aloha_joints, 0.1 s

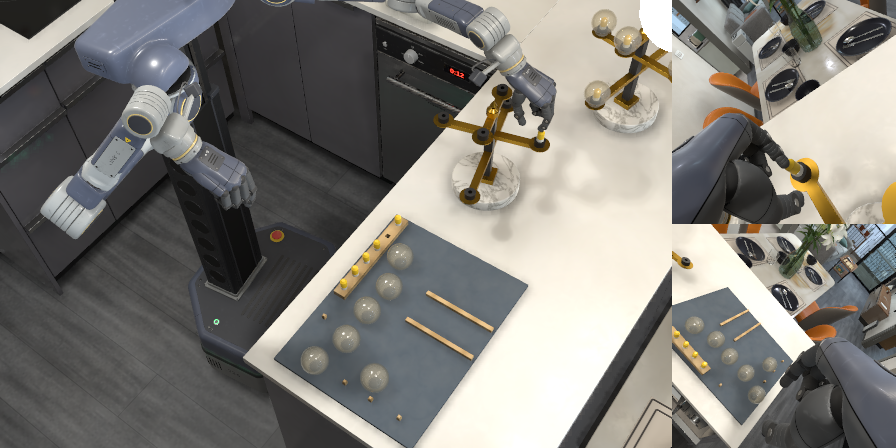R joints 90 90 -36 107 100 -105 12, 337 -373 412, 0 0 -100, 99 15 0, 24, tips 15 20 125, 15 74 126, 6 44 75, -10 40 66, -21 40 59. L joints 25 81 -65 56 52 -67 24, 712 180 242, 7 -1 -100, -100 7 -7, 15, tips 15 -25 125, 15 -67 125, 6 -44 74, -10 -40 66, -21 -39 59. Torso joints 703. Base. Camera 1045 -1074 1614, -34 49 -80, 87 48 -8
[0.430, 1.413, -1.129, 0.976, 0.910, -1.176, 0.412, 0.16, 0.015, -0.025, 0.125, 0.015, -0.067, 0.125, 0.006, -0.044, 0.074, -0.010, -0.040, 0.066, -0.021, -0.039, 0.059, 1.576, 1.569, -0.629, 1.876, 1.752, -1.831, 0.215, 0.25, 0.015, 0.020, 0.125, 0.015, 0.074, 0.126, 0.006, 0.044, 0.075, -0.010, 0.040, 0.066, -0.021, 0.040, 0.059, 0.703, 0.000, 0.000, 0.000]

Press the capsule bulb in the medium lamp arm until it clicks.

[0.408, 1.392, -1.144, 0.923, 0.922, -1.178, 0.389, 0.21, 0.015, -0.025, 0.125, 0.015, -0.076, 0.127, 0.006, -0.044, 0.074, -0.010, -0.041, 0.065, -0.021, -0.039, 0.059, 1.566, 1.575, -0.637, 1.867, 1.747, -1.828, 0.217, 0.25, 0.016, 0.020, 0.124, 0.014, 0.074, 0.126, 0.006, 0.044, 0.075, -0.010, 0.040, 0.066, -0.021, 0.040, 0.059, 0.702, 0.000, 0.000, 0.000]
